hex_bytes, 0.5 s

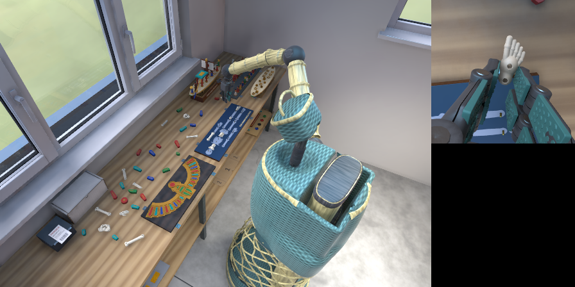R 91 1268 1619, -1 100 0, 78 1 62, 20. Base. Camera 1348, 1 73 68, 100 -1 0

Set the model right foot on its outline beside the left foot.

6108CA7F57F07FCC65DB7800800800
